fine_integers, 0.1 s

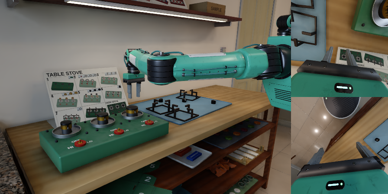R 341 -197 295, 0 0 -100, 28 96 -1, 110. L 518 629 114, -1 0 -100, -32 95 0, 43. Base. Camera -522 961 381, 91 -35 -24, -36 -93 0
34144,-19742,29531,-4484,-31078,79,11000,51813,62871,11449,5056,-30943,-59,4288,0,0,0

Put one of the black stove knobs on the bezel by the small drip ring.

34128,-19730,29538,-4482,-31077,58,11000,55295,58380,10604,5050,-30960,-25,4288,6,-5,-4
